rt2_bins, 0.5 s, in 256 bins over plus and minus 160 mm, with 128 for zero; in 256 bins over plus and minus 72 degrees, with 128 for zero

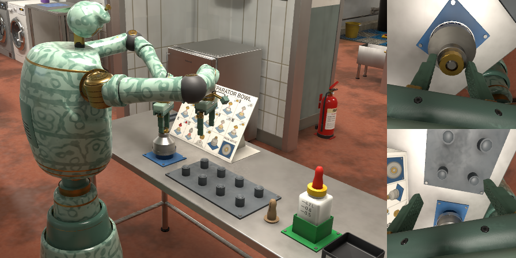R 473 -243 193, 0 1 -100, -81 -58 -1, 97. L 394 -29 132, 1 1 -100, -77 -64 -1, 47. Base. Camera -401 -1679 873, 46 80 -38, 87 -49 1

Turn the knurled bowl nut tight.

0 128 128 128 128 128 128 30 128 128 128 127 128 187 186 128 128 128
